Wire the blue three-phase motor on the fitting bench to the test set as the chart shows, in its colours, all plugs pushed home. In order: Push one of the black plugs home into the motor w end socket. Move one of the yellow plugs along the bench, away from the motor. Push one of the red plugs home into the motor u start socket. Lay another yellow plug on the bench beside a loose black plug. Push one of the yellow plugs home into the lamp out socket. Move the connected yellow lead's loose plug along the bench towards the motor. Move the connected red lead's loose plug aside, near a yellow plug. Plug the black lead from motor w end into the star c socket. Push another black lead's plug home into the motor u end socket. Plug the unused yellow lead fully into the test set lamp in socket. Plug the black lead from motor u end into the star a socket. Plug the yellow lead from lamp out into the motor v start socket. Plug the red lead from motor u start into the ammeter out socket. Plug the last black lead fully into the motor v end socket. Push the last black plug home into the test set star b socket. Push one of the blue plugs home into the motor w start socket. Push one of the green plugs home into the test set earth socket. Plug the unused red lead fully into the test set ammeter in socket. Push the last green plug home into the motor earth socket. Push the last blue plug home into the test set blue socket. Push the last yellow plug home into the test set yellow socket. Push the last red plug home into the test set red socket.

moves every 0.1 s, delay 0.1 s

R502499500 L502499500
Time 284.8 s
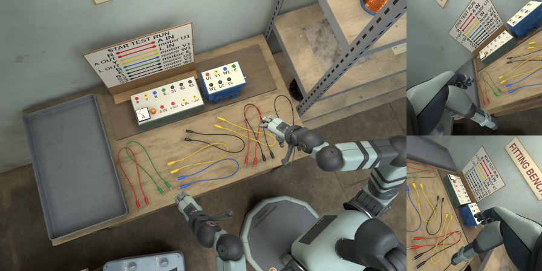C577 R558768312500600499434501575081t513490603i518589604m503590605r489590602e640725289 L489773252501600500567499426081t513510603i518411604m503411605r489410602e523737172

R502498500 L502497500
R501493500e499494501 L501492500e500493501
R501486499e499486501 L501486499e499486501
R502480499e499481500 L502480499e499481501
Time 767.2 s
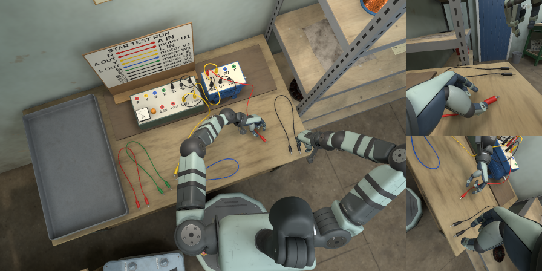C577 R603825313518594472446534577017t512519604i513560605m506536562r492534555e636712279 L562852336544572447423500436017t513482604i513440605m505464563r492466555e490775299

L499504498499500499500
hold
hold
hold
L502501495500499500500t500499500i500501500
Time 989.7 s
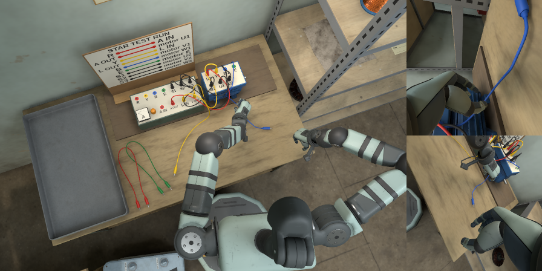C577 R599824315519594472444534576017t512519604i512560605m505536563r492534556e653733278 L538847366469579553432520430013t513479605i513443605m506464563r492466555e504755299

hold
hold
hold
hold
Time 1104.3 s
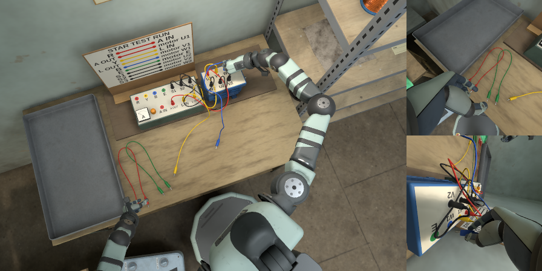C577 R524811400462572558417500445001t509530605i514548606m505538553r492536547e599756332 L440814257556565551576435500017t513481604i513440605m505463562r492466556e432718182

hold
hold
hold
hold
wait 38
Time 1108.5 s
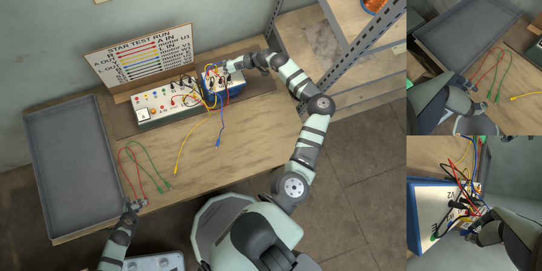C577 R524811400462572558417500445001t509530605i514548606m505538553r492536547e599756332 L440814257556565551576435500017t513481604i513440605m505463562r492466556e432718182

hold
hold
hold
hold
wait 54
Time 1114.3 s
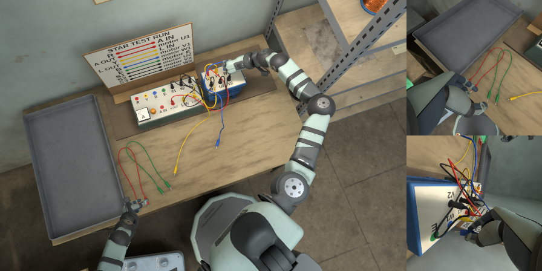C577 R524811400462572558417500445001t509530605i514548606m505538553r492536547e599756332 L440814257556565551576435500017t513481604i513440605m505463562r492466556e432718182

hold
R501502496498504504500
R501504493496508508500
R502504493495509508500
R502504494496508507500
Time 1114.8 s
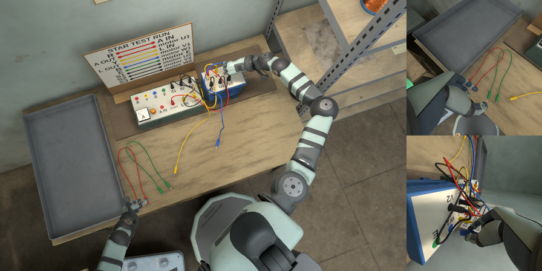C577 R525813399461571558413492452001t509530605i514548606m505538553r492536547e602758330 L440815257556565551576435500017t513481604i513440605m505463562r492466556e432718182

R500504496498505505500
R500503498
R500502499
hold
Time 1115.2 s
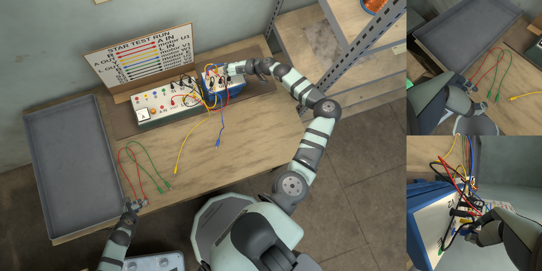C577 R525815398461571559411486457001t509530605i514548606m505538553r492536547e605759329 L440814257556565551576435500017t513481604i513440605m505463562r492466556e432718182

hold
R500498498
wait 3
R501499501497500502500
R501499502493500504500
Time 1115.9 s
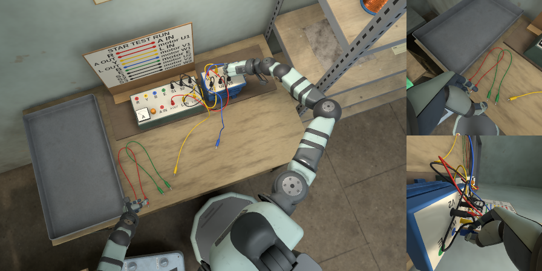C577 R525815398461571559411486457001t509530605i514548606m505538553r492536547e604759329 L440814257556565551576435500017t513481604i513440605m505463562r492466556e432718182

R501500501
R500501500
R500502498
R500502498
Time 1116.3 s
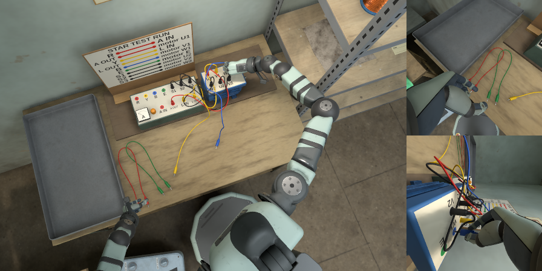C577 R525815399458573554411480458001t509530605i514548606m505538553r492536547e603759330 L440814257556565551576435500017t513481604i513440605m505463562r492466556e432718182

hold
hold
hold
hold
